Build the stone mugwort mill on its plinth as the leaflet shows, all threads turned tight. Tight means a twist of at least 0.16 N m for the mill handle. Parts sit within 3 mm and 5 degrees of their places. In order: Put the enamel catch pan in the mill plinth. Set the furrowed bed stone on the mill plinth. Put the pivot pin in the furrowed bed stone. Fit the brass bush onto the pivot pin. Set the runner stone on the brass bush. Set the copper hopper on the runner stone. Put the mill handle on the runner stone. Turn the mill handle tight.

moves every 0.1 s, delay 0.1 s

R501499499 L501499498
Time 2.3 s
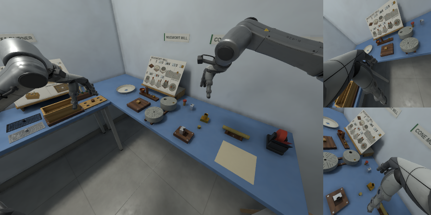C536 R551563372500600500517500599104t509490633i525612635m507613635r489613631e617528296 L407569358500600500483500401104t509510633i525388635m506387635r489387631e350566280

R501497499 L501497499
R501493498e499495501 L501492499e501493502
R501487498e499488501 L500486499e501487501
R501480498e499482501 L501480498e501482501
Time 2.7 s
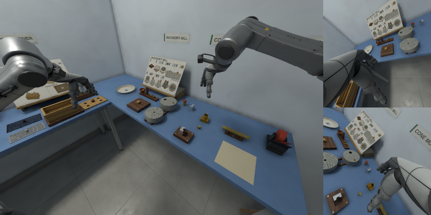C536 R551563372500600500517500599104t509490633i525612635m507613635r489613631e617527296 L407568358500600500483500401104t509510633i525388635m506387635r489387631e350565279

R500475498e498480502 L501475498e501478502
R500473499e498478502 L501472498e501475503
R501475499e499478501 L501474499e501475502
R501477499e499478501 L501477499e500477501
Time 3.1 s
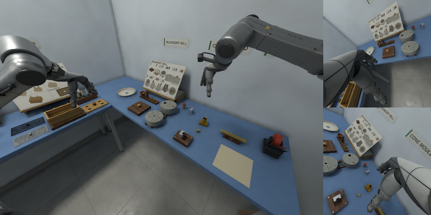C536 R551561372500600500516500599104t509490633i525612635m507613635r489613631e617527296 L407567358500600500483500401104t509510633i525388635m506387635r489387631e350564280

R501479498e499480501 L501479498e500479501
R501480498e499482501 L500480498e501481501
R501480499e499482501 L500479498e501481502
R501481499e499483501 L501480498e501482502
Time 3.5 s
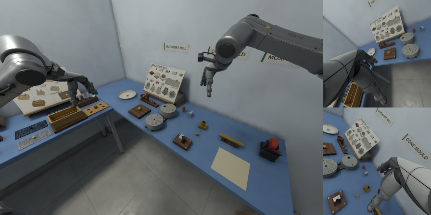C536 R551561372500600500516500599104t509490633i525612635m507613635r489613631e617528296 L407567358500600500483500401104t509510633i525388635m506387635r489387631e350565280

R501482499e499484501 L501482499e501483502
R501483498e500485501 L501483499e501483501
R501481498e500483501 L501481498e501481501
R501479498e499481501 L501478498e501480502
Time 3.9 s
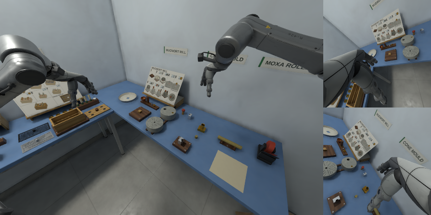C536 R551561372500600500516500599104t509490633i525612635m507613635r489613631e617528296 L407567358500600500483500401104t509510633i525388635m506387635r489387631e350565280

R501480498e499482501 L501479498e501481502
R501481499e499483502 L501481498e501482501
R501483499e500483502 L501484499e501483500
R501488499e500486501 L501488499e501487500
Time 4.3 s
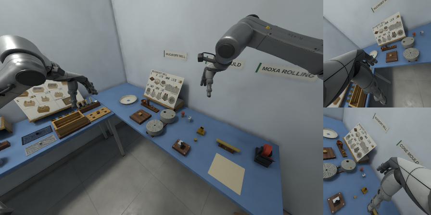C536 R551562372500600500516500599104t509490633i525612635m507613635r489613631e617528296 L407567358500600500483500401104t509510633i525388635m506387635r489387631e350566280

R501495498 L501494498
hold
hold
R501498499
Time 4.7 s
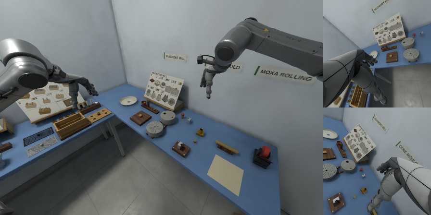C536 R551563372500600500516500599104t509490633i525612635m507613635r489613631e617527296 L407569358500600500483500401104t509510633i525388635m506387635r489387631e350566279

hold
hold
B501503498
B503509495
B506516492
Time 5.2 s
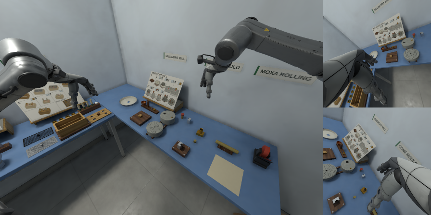C535 R551563372500600500516500599104t509490633i525612635m507613635r489613631e616527297 L407568358500600500483500401104t509510633i525388635m506387635r489387631e349566280

B510522489
B512529485
B515535481
B517541478
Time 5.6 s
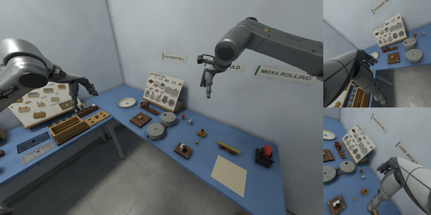C536 R551563372500600500516500599104t509490633i525612635m507613635r489613631e617527296 L407569358500600500483500401104t509510633i525388635m506387635r489387631e351565278

B519546476
L499499499 B521551473
B523555471
B525558469
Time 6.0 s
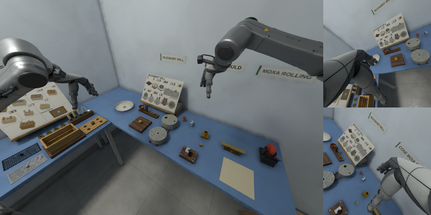C535 R551563372500600500516500599104t509490633i525612635m507613635r489613631e616527297 L407568358500600500483500401104t509510633i525388635m506387635r489387631e350565280

B527561467
B528564465
B528565465
B528566465
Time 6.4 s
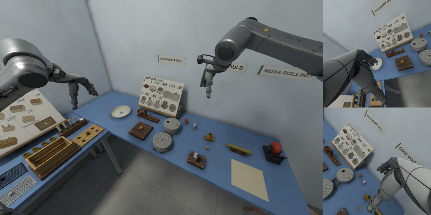C536 R551563372500600500516500599104t509490633i525612635m507613635r489613631e619527296 L407569358500600500483500401104t509510633i525388635m506387635r489387631e352565276

B529567464
B529566464
B528564466
B527563466
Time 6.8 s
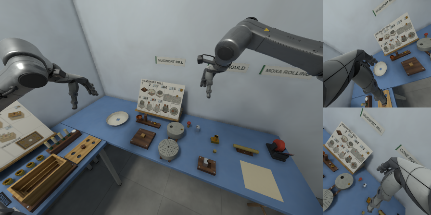C536 R551563372500600500516500599104t509490633i525612635m507613635r489613631e617527296 L408569358500600500483500401104t509510633i525388635m506387635r489387631e351565280

B526561467
B524557469
B523553472
B521549474
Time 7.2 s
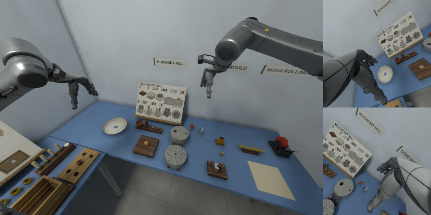C536 R551563372500600500516500599104t509490633i525612635m507613635r489613631e619527295 L408569358500600500483500401104t509510633i525388635m506387635r489387631e353565276

B519545476
B516539479
B513533483
B511527486
